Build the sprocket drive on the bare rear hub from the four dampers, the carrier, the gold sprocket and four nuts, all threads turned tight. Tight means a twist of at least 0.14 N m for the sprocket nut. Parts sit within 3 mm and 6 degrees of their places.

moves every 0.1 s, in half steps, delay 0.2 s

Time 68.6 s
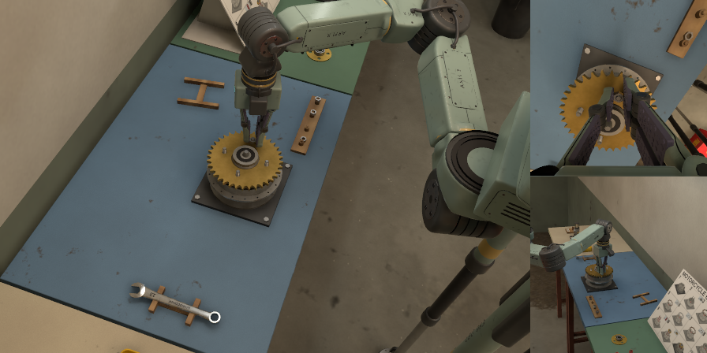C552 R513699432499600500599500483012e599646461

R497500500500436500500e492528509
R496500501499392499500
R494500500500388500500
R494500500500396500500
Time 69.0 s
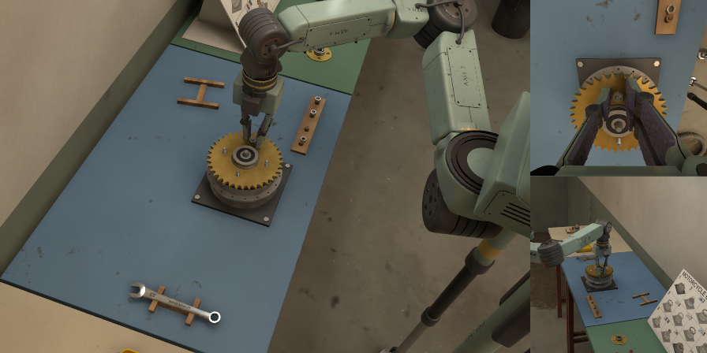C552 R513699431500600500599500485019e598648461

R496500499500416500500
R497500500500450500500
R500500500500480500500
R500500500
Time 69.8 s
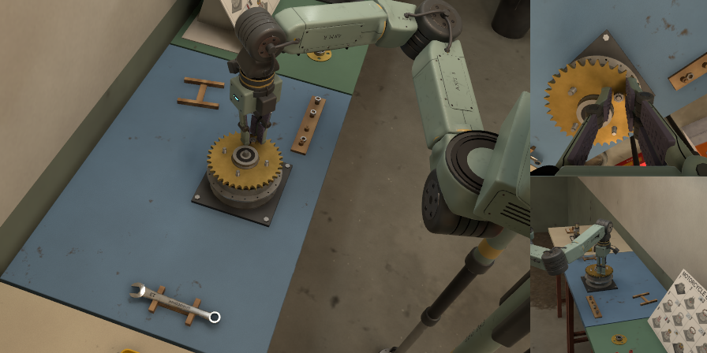C552 R512699431500600500584500554019e595653463

R504500501500598500500
R506500500500612500500
R506500500500612500500
R504500499501594499505e508470491
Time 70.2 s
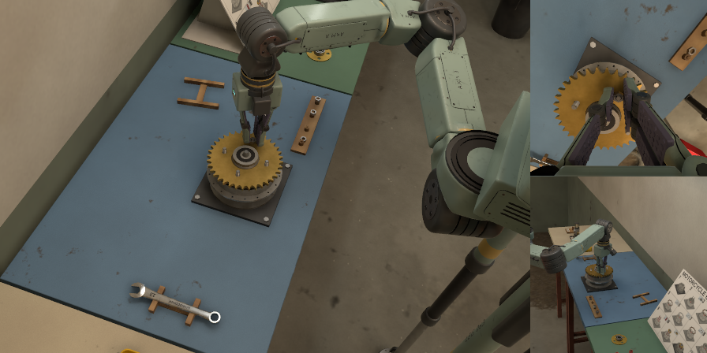C552 R513699432500600499600500503013e598648461

R500500500501518499500
R497500500500436500500
R496500501500394500500
R496500501500386500500
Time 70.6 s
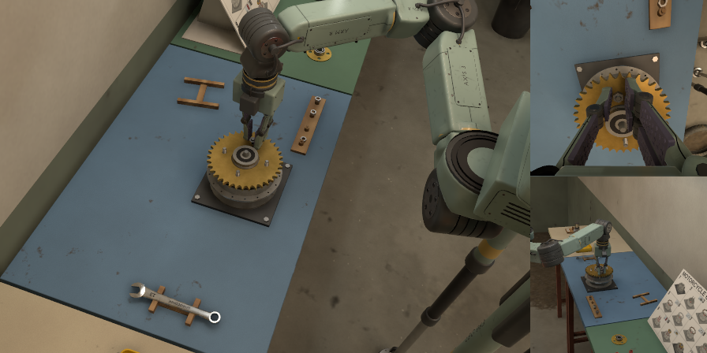C552 R513699432500600500594500467018e598646461

R493500499500388500500
R494500497500404500491
R500500500500482500500e500492497
R504500501500564500500
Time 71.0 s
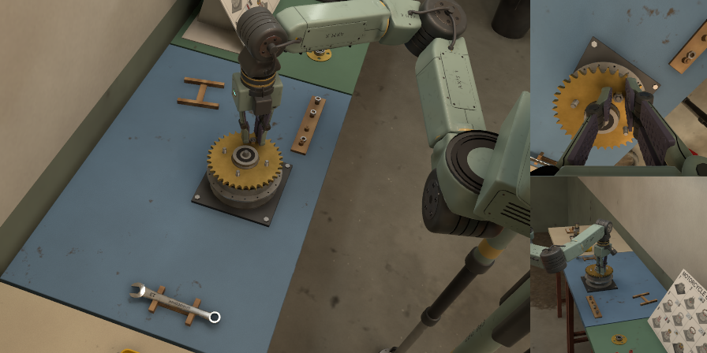C552 R512699431500600500589500545018e596653463

R504500501500610500500
R506500500500618500500
R504500499500612500496
R504500499500596500510
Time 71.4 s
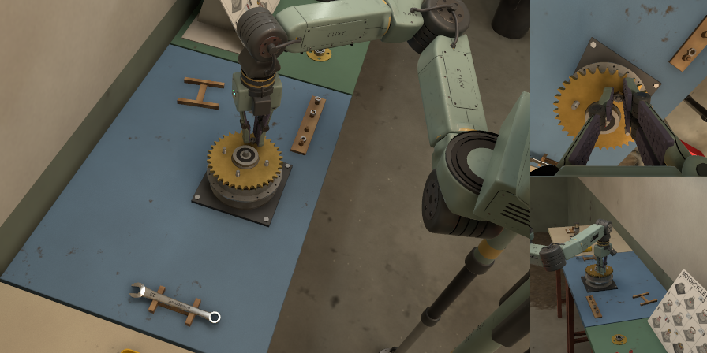C552 R513700432500600500600500504013e598645461

R501500499500518500506e500500500
R499500501500438500500
R496500501499392499500
R494500500501384499500
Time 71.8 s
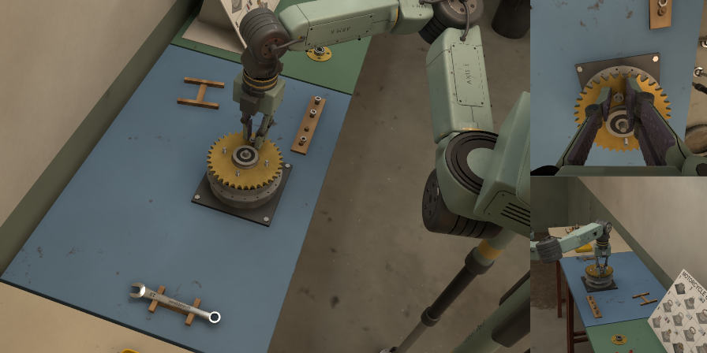C552 R513699431500600500594500467019e599644460

R494500497500388500500
R496500499500404500490
R499500501500482500500
R501500501500564500500e508486497
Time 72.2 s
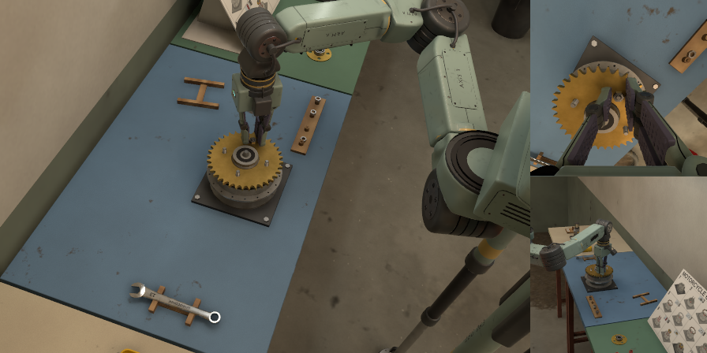C552 R512699431500600499590500545018e596651462

R504500501500608500500
R506500500500616500500
R506500500501612499500
R504500499501594499510
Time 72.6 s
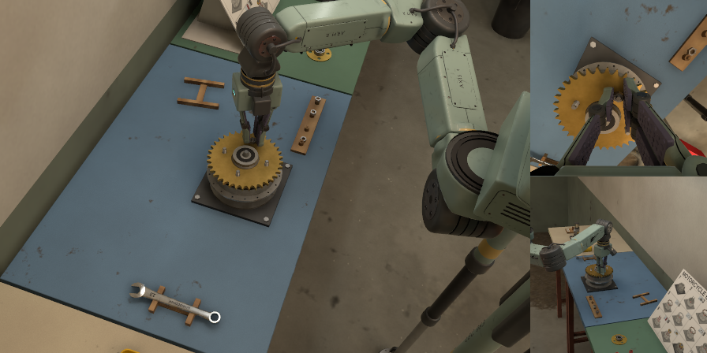C552 R513700432500600499600500503013e598646461

R500500500500518500506
R497500500500436500500e493530510
R496500501500392500500
R494500500500384500500
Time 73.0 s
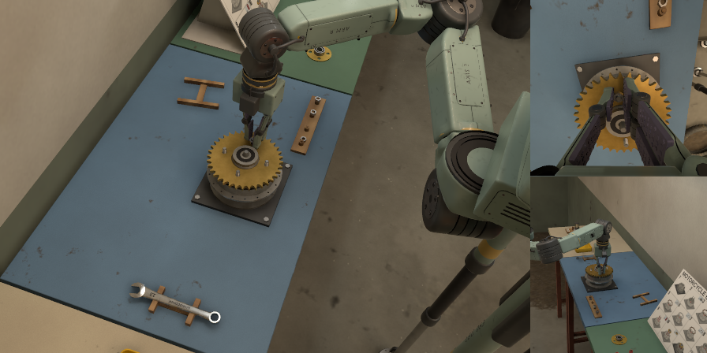C552 R513700432500600500594500466012e599644460

R496500499500388500500
R496500499500406500490
R500500500500482500500
R503500500500562500500e504484496
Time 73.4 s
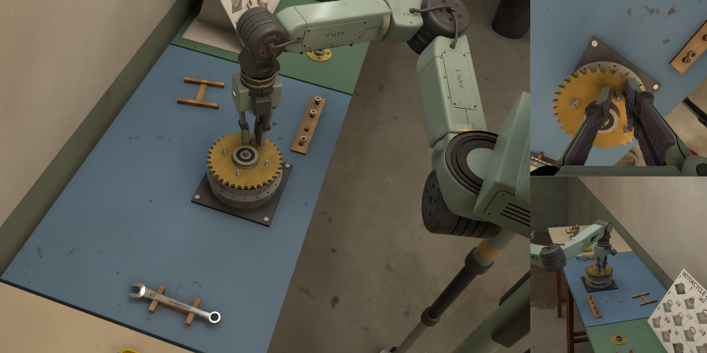C552 R512700431500600500590500544018e596651462

R504500501500608500500
R506500500500618500500
R506500500501614499500
R504500499501594499505
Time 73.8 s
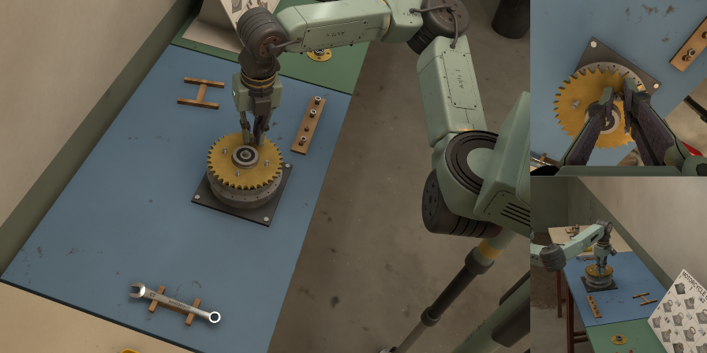C552 R513700432500600499600500503013e598646461

R500500500500518500500e500498500
R499500501500436500500
R496500501500392500500
R494500500500384500500
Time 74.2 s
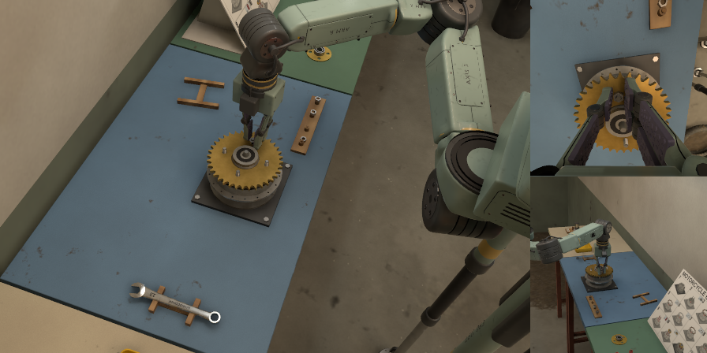C552 R513699431500600500594500466018e599644460

R494500497500388500500e485540510
R496502499500404500491
R500500500500480500500
R503500503500564500500
